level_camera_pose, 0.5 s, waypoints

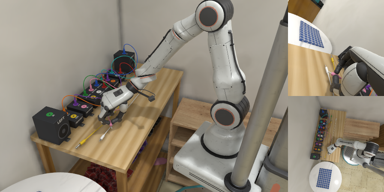R -159 723 862, -27 96 -3, -84 -25 -47, 0, tips 24 53 154, 26 78 156, 9 64 89, -14 60 79, -31 59 72. Base. Camera 1620, 0 55 84, 100 -1 0
R460681465473596497416475453000t500500500i500500500m500500500r500500500l500500500 B500500500

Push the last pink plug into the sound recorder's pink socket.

R439673486443577530432477430000t504520489i504483490l501500501
